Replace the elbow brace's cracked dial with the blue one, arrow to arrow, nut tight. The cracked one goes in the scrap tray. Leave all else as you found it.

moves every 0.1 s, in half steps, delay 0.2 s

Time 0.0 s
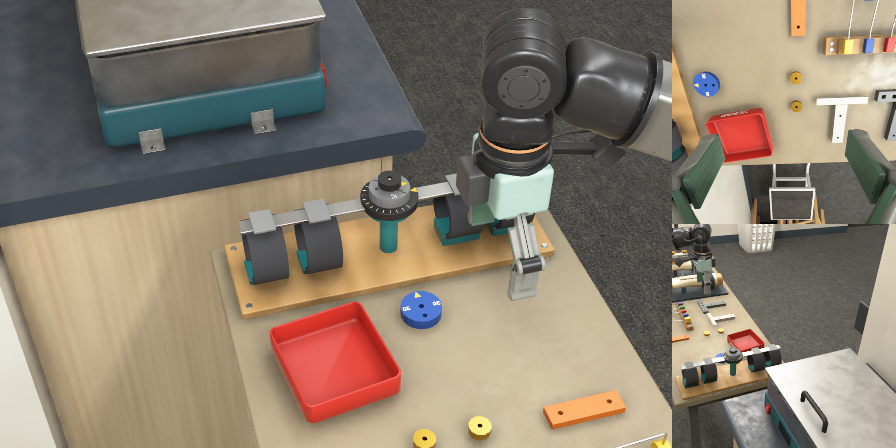C543 R536681433500600500526500403096e559631430

hold
R496500511500504500500
R489500529500512500500
R481500550500538500500
R473500572500574500500
R469502583500606500500
R467502584500626500500
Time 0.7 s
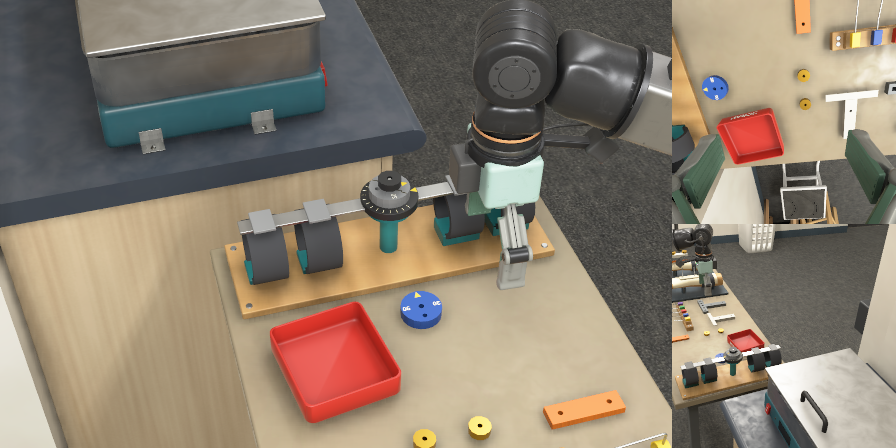C543 R534681438500600500515500401096e558631433

R469502583500636500500
R469502580500640500500
R469504583500642500500
R467504582500642500500
R469506583500642500500
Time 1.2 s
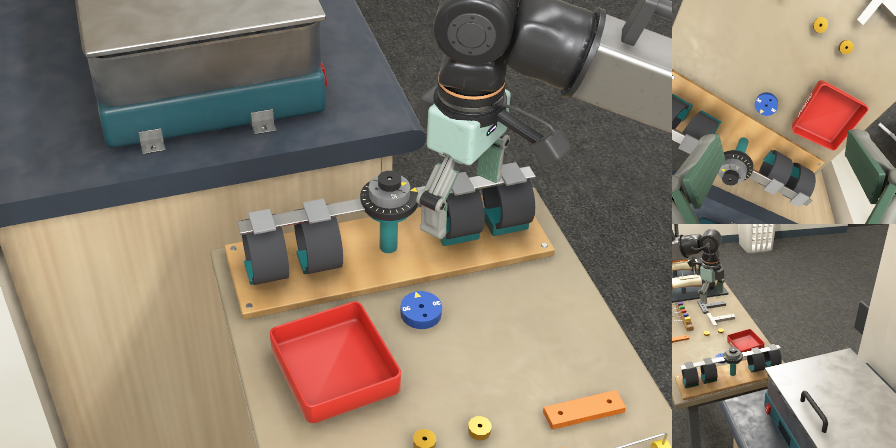C543 R527681455500600500432500426096e551631448

R469508580502640499500
R470510582502640499500
R471512579502642499500
R471514579500642500500
R471518579501642502500
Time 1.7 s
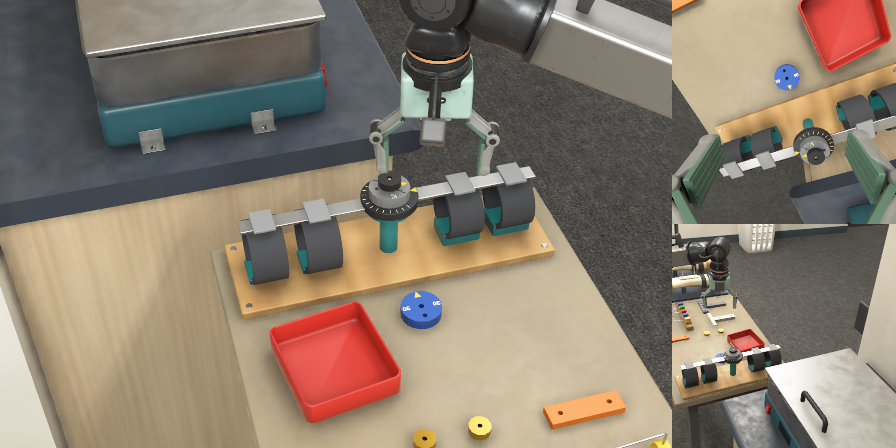C543 R521683472500600500401500516096e544632463

R471524579501642502500
R469528578500642500500
R470538575500638500500
R471550573500632500500
R477556564502606499500
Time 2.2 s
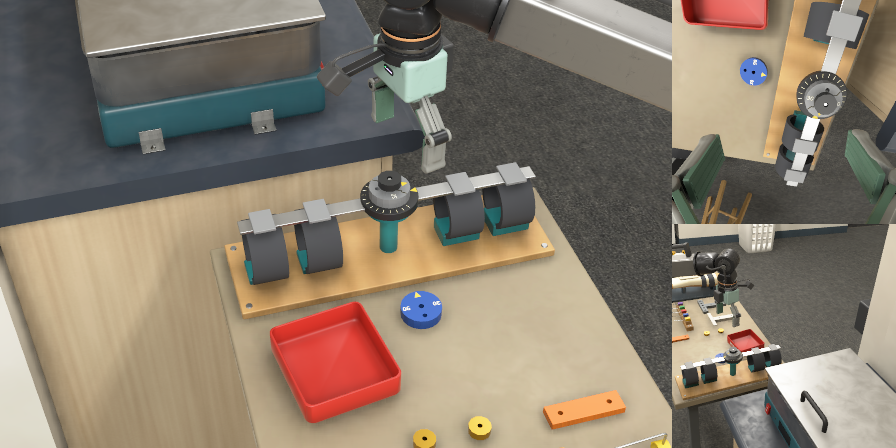C543 R515687488500600500460500592096e538635477

R484556548502572499500
R489542529500538500500
R496524514
hold
hold
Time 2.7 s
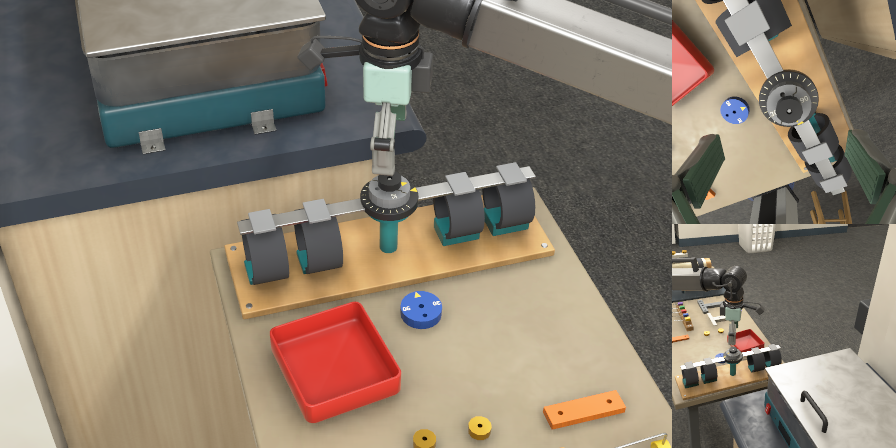C543 R511697498500600500518500598096e533644488

hold
R500504500500500500460
R501516502500500500460
R502532503500500500460
R504548505500500500464
R502556503
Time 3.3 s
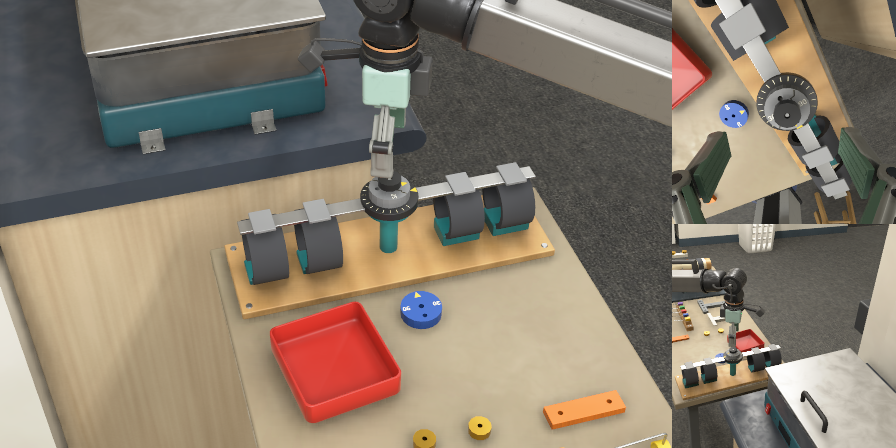C543 R510698499500600499519501598078e533646489

R501554502
R500544500
hold
hold
R500504500
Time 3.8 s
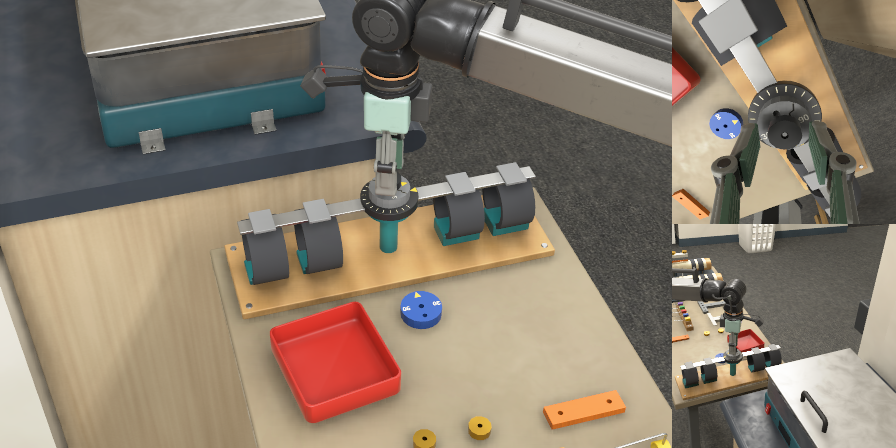C543 R511709499500600499519501598042e534656489

hold
hold
hold
R500500500500500500478
hold
hold
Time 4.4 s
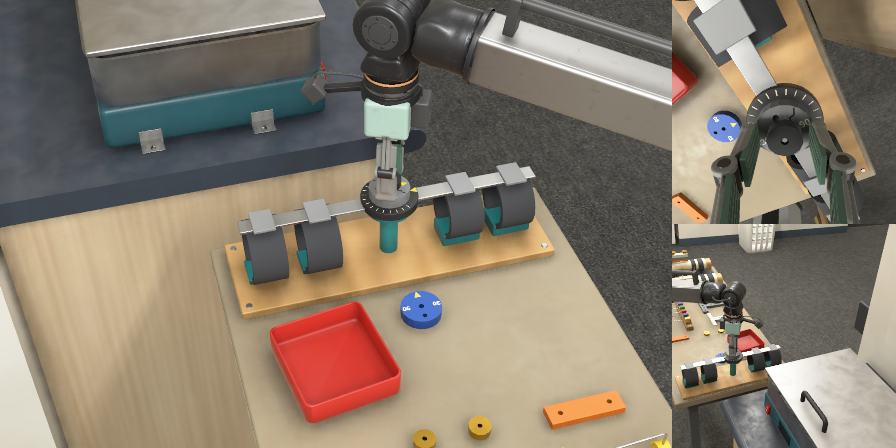C543 R511710499500600499519501598042e534656489

hold
hold
hold
R500500500500494500500
R500500500500480500500
R500500500500446500500
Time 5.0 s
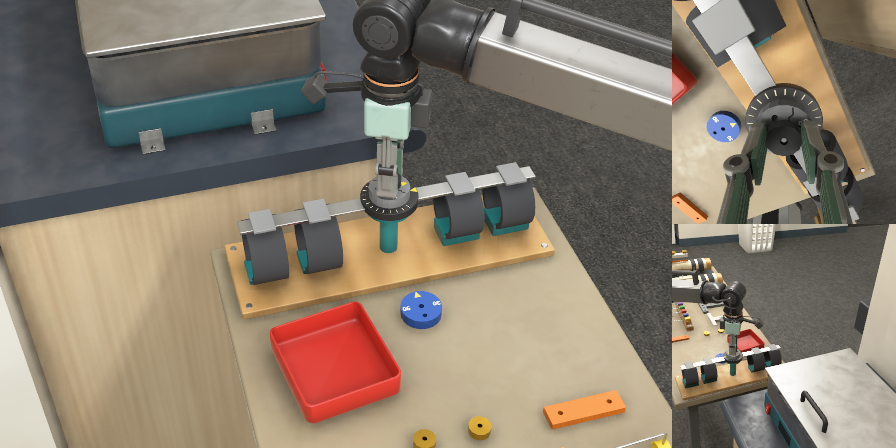C543 R511710499500600500519500598029e534656489

R500500500500404500500
R500500500500370500500
R500500500500350500500
R500500500500342500500
R500500500500340500500
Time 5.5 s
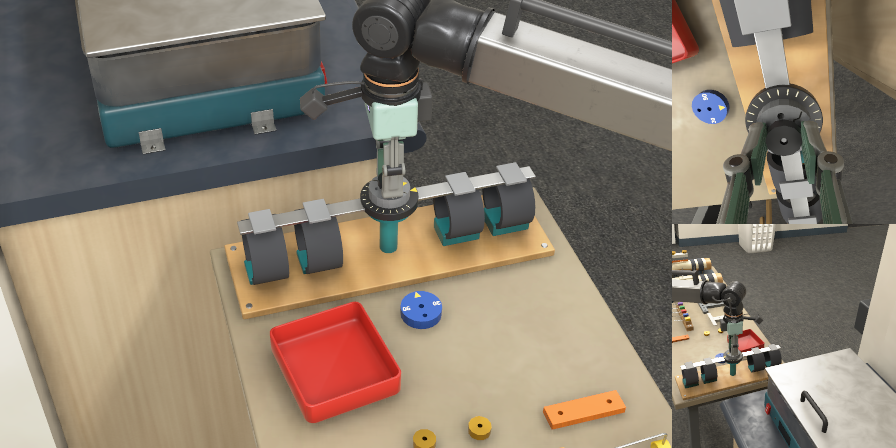C543 R511710499500600500477500597029e534656489

R500500500500340500500
R500500500498340501500
R500500500498340501500
R500500500498340501500
R500500500500340500500
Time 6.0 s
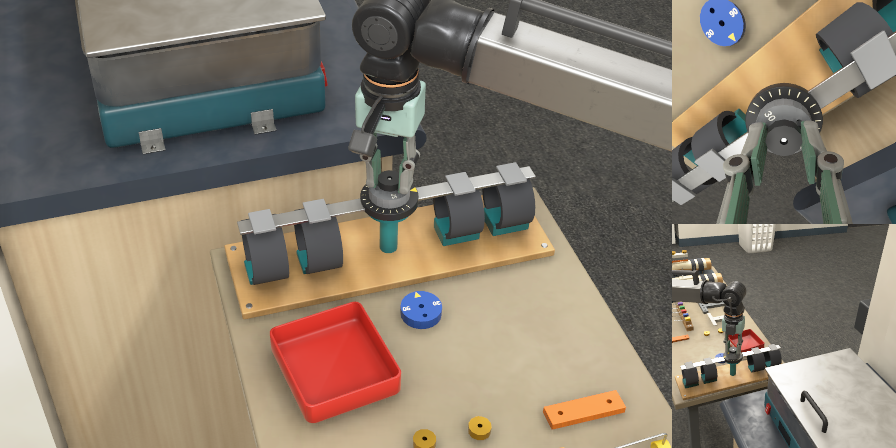C543 R511710499500600500403500523029e533656489

R500500500500340500500
R500500500500340500500
R500500500498340501500
R500500500498340501500
R500500500498340501500
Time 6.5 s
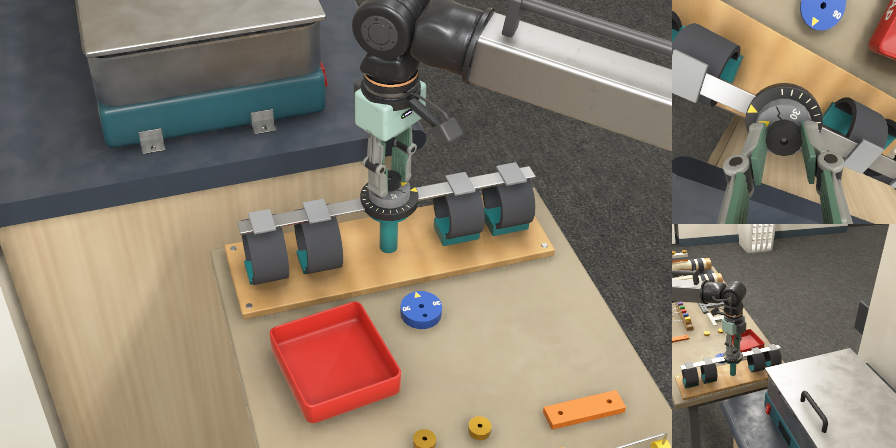C543 R511710499500600500437500422029e533656489

R500500500498340501500
R500500500498340501500
R500500500499340498500
R500500500499340498500
R500500500499340498500
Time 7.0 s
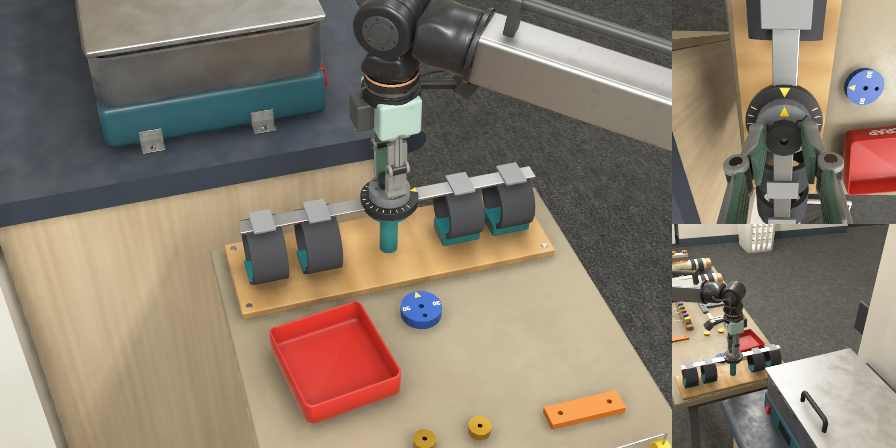C543 R511710499500600500542500409029e534656489

R500500500499338498500
R500500500499338498500
R500500500499340498500
R500500500499346498500
R500500500500356500500
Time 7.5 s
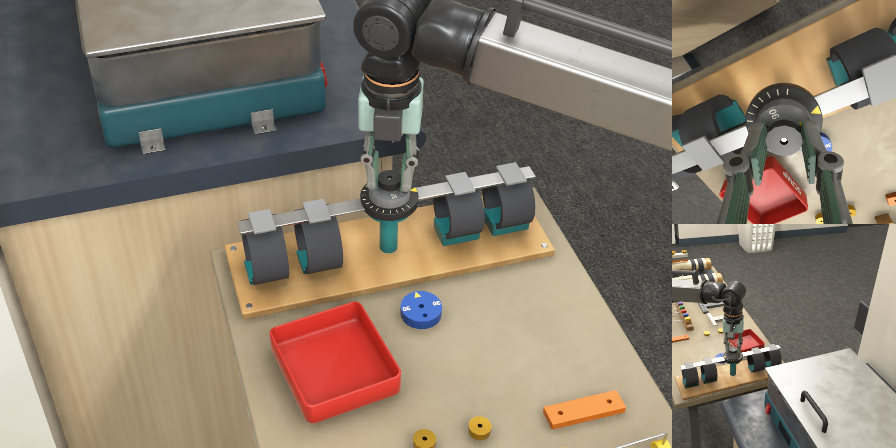C543 R511710499500600500600500498029e534656489

R500500500500386500500
R500500500500430500500
hold
hold
hold
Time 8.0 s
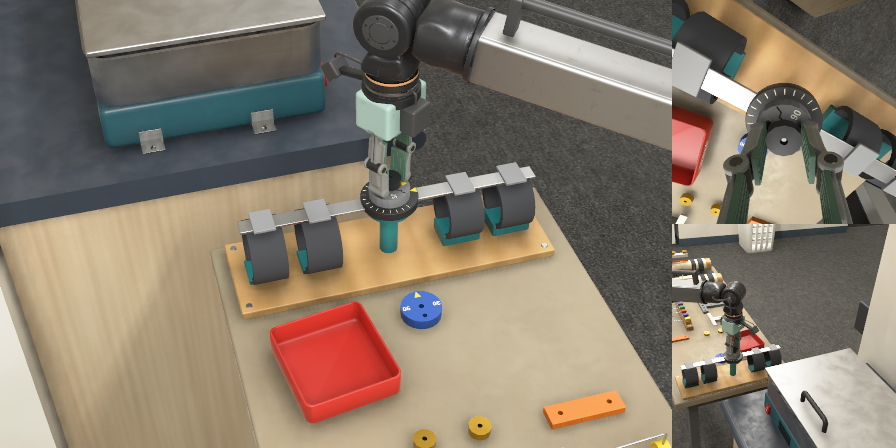C543 R511710499500600500563500577029e534656489

hold
R500500500500514500510
R500500500500534500500
R500500500500576500500
R500500500500614500500
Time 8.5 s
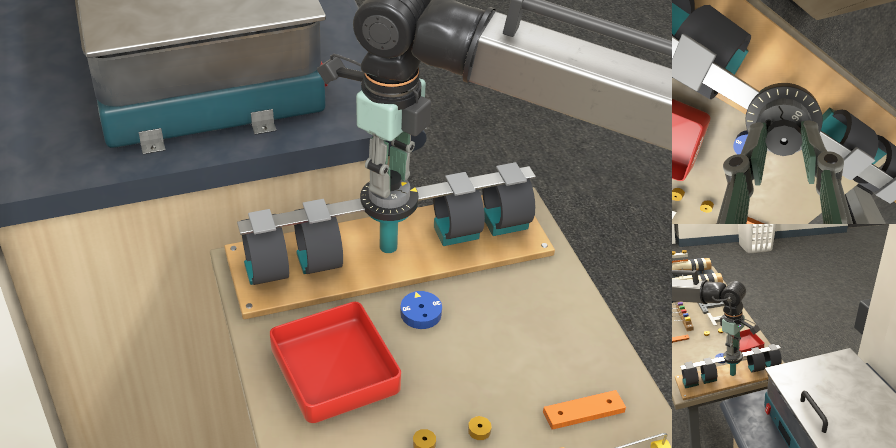C543 R511710499500600500563500578029e534656489

R500500500500642500500
R500500500500654500500
R500500500500658500500
R500500500500660500500
R500500500499660498500
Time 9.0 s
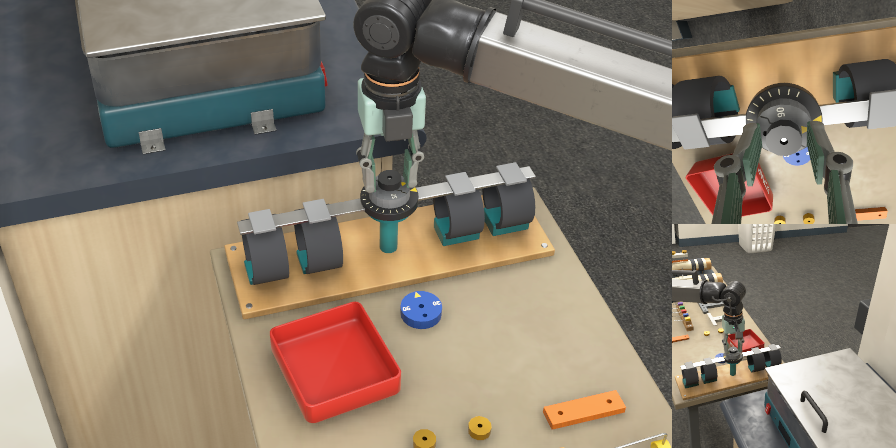C543 R511710499500600500600500495039e534656489

R500500500499660498500
R500500500499660498500
R500500500502660499500
R500500500502660499500
R500500500502660499500
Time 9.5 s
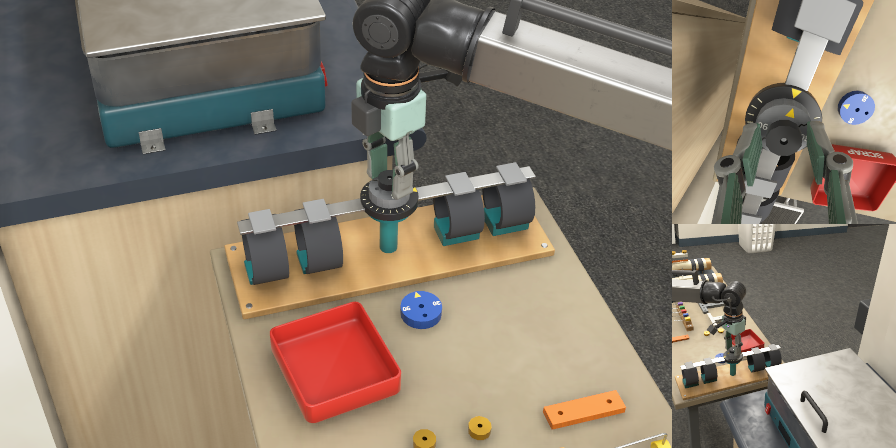C543 R511710499500600500539500408039e534656489

R500500500500660500500
R500500500500660500500
R500500500500660500500
R500500500500660500500
R500500500500660500500
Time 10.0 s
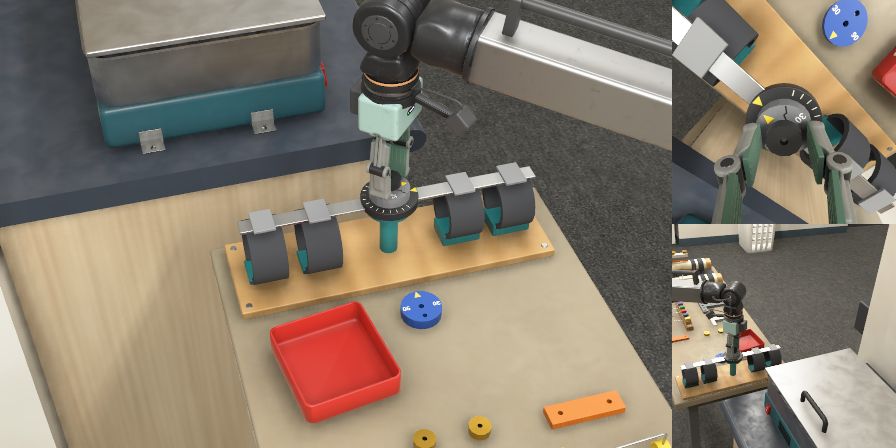C543 R511710499500600500434500425039e534656489

R500500500500660500500
R500500500500660500500
R500500500500660500500
R500500500500660500500
R500500500502660499500
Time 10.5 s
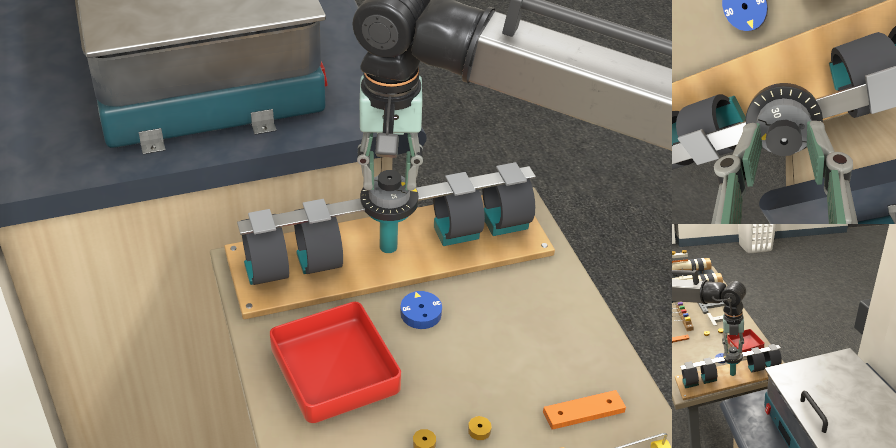C543 R511710499500600500403500526039e534656489

R500500500502660499500
R500500500500658500500
R500500500500648500500
R500500500500632500500
R500500500500592500500
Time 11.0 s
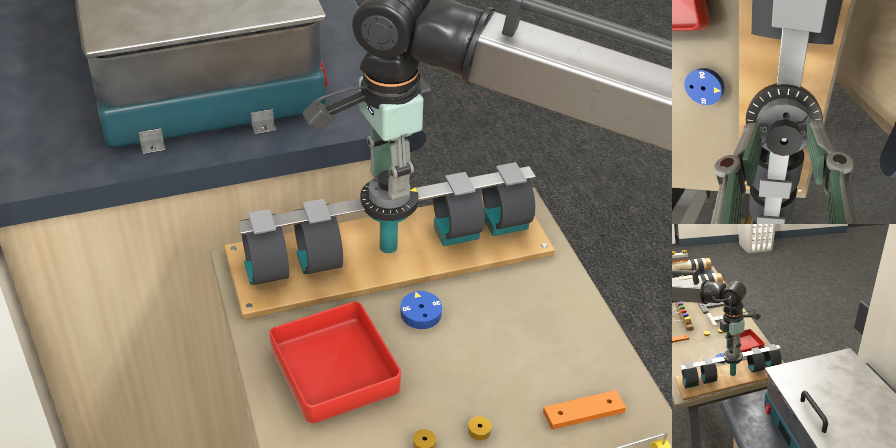C543 R511710499500600500470500595039e534656489

hold
hold
hold
hold
hold
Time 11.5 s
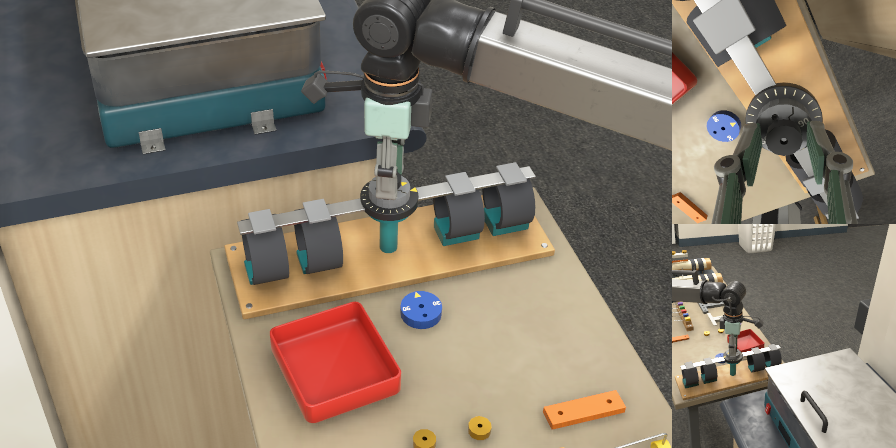C543 R511710499500600500519500598039e534656489

R500500500500486500481
R500500500500466500500
R500500500500424500500
R500500500500386500500
R500500500500358500500
R500500500500346500500
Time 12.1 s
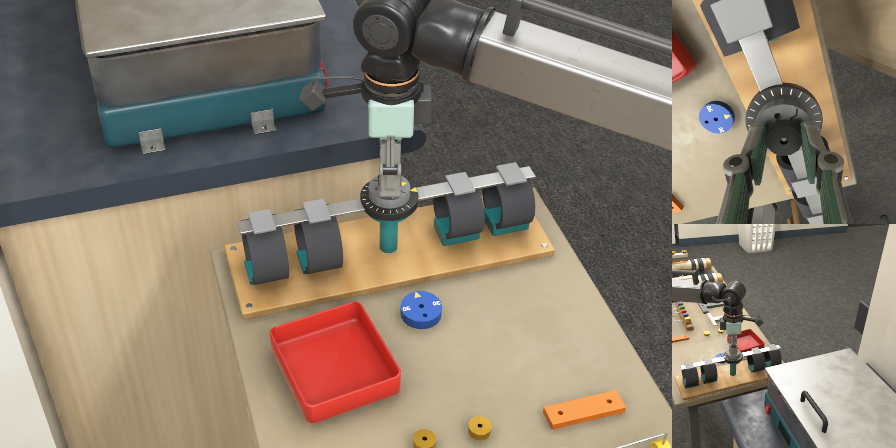C543 R511710499500600500486500599029e534656489

R500500500500342500500
R500500500500340500500
R500500500500340500500
R500500500500340500500
R500500500500340500500
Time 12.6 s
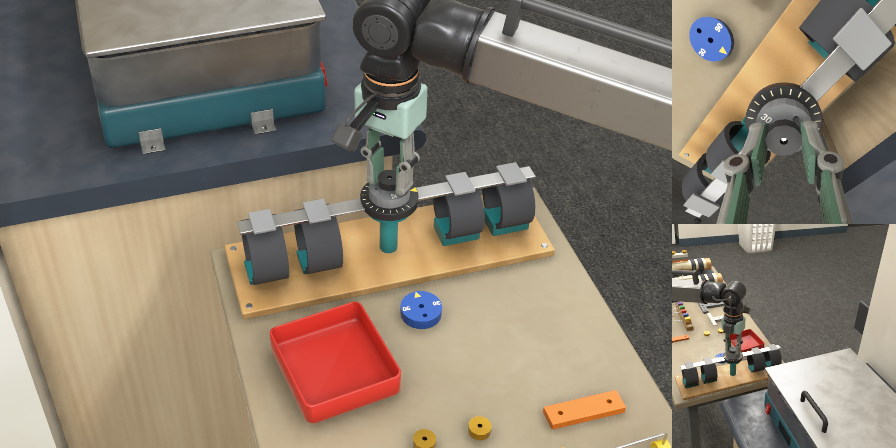C543 R511709499500600500410500544029e534656489

R500500500500340500500
R502500499500340500500
R502500499498340501500
R502500499498340501500
R502500499500340500500
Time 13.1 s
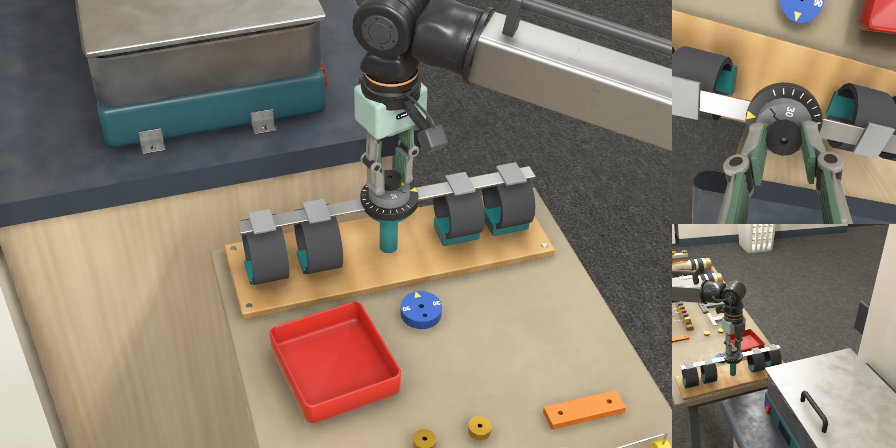C543 R511709499500600500429500430029e534656489

R502500499500340500500
R502500499499340498500
R500500500499340498500
R500500500499338498500
R500500500499338498500
